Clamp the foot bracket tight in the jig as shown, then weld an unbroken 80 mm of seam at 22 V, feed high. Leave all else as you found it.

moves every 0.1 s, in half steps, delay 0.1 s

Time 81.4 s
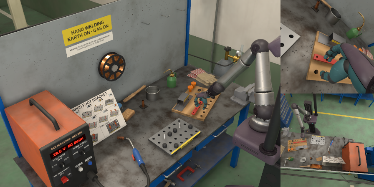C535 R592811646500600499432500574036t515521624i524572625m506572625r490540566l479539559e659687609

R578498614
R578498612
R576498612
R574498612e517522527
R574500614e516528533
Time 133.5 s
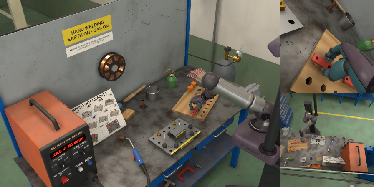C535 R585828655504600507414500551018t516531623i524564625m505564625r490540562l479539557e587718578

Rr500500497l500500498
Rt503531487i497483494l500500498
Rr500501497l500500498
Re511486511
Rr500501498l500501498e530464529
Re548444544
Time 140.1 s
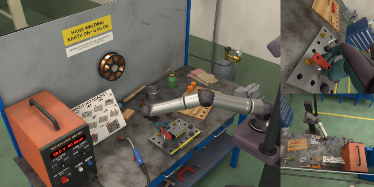C535 R522815589511599487574500567018t517530624i523563625m506562625r490543556l478542551e579733560

R504510500
R504514500
R504518500t501532486
R502522500
R502520500
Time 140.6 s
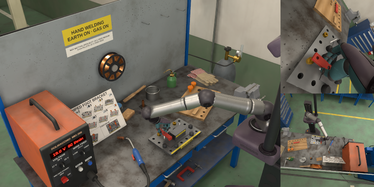C535 R522818589511599488572501569018t517530624i523563625m506562625r490543556l478542551e579733559

hold
R504504500
hold
hold
hold
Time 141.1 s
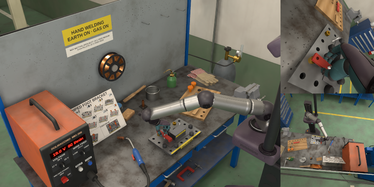C535 R522822589511599488572501569018t516530624i523563625m506563625r490543556l478542551e578735559

hold
R502498500500498502500
R502502500500496506500
R504506500
R504508500
R504512500
R502512500
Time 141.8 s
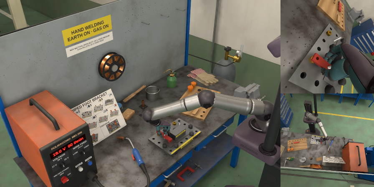C535 R521823589508599488571503570018t515530624i523563625m506563625r490543556l478542551e579733559

R502508500
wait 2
R504502500t501517495i499492498m500492497
Rt500501500i500499500m500499500
Rt500498500i500502500m500502500
Rt500496500i500504500m500504500
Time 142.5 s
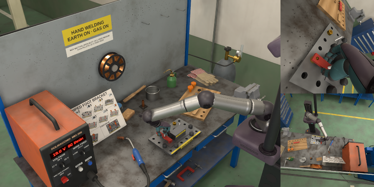C535 R522824589508599488571502570020t516529624i523564625m507563625r490543556l478542551e578735559

Ri500504500m500504500
hold
Rt500498500i500501500m500502500r500499502l500499501
hold
R502486500l500500501
R502468500r500500502l501500501
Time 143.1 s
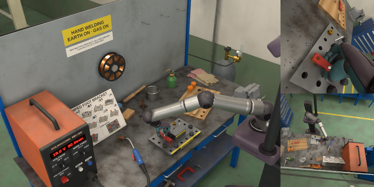C535 R522825589509599488571502570029t515525624i523568625m507568625r490542557l478541552e578735559

R506444504l501499502
R513422511r500500502l501498503
R523422525500492500500t500498500i500503500m500503500r500500502l500499505
R536442540500478500500
R549468556500466502500r500500502l500500503
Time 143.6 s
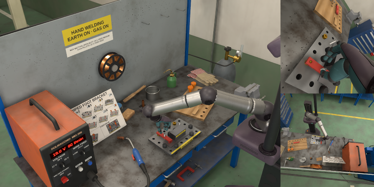C535 R523814591508599488570503571031t515524624i523569625m507569625r490542560l478539555e581727559

R560484567500458502500r500500502
R568492575500456502500r500500502l501500502e547422514
R572496580500454502500r500500502
R572498582502454502500r500500502
R572498582502454502500
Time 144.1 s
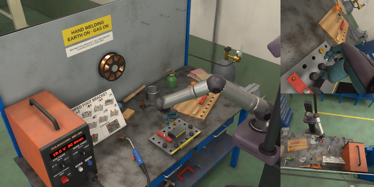C535 R535810605510599490547504588034t515522624i523571625m507572625r490542563l479539559e590709561

R572498582502454502500r500499501
R572498582500454502500r500499501
R574498582500456504500r500499501
R574498582502456504500r500499501
R574498580502456504500
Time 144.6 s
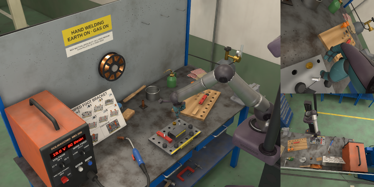C535 R550810624512599495514504599034t515522624i523571625m507572625r490541565l479539560e600698565

R572498580502454502500
R572498582500456502500
R572498582500456502500
R574498582500456502500
R574498582502454504500
